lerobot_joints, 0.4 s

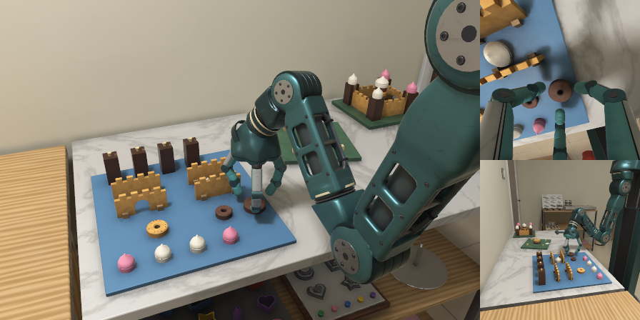R joints 8 9 128 21 -102 159, 433 -7 43, 0 1 -100, -91 -42 0, 55, tips 0 -36 152, 31 18 152, -30 18 152. Torso joints 550. Base. Camera -66 398 514, 69 -51 -52, -60 -80 0
{"j1.pos": 7.5, "j2.pos": 9.4, "j3.pos": 128.4, "j4.pos": 20.8, "j5.pos": -101.9, "j6.pos": 158.8, "grip.pos": 37, "thumb_x.pos": 0.0, "thumb_y.pos": -35.8, "thumb_z.pos": 152.2, "index_x.pos": 31.0, "index_y.pos": 17.9, "index_z.pos": 151.7, "middle_x.pos": -30.3, "middle_y.pos": 17.5, "middle_z.pos": 152.0, "t1.pos": 549.6, "forward.pos": 0.0, "left.pos": 0.0, "turn_left.pos": 0.0}

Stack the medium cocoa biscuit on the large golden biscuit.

{"j1.pos": 7.5, "j2.pos": 7.6, "j3.pos": 126.5, "j4.pos": 20.5, "j5.pos": -98.3, "j6.pos": 157.4, "grip.pos": 36, "thumb_x.pos": 0.0, "thumb_y.pos": -35.1, "thumb_z.pos": 152.6, "index_x.pos": 30.6, "index_y.pos": 17.5, "index_z.pos": 152.3, "middle_x.pos": -30.9, "middle_y.pos": 18.1, "middle_z.pos": 152.5, "t1.pos": 549.6, "forward.pos": 0.0, "left.pos": 0.0, "turn_left.pos": 0.0}
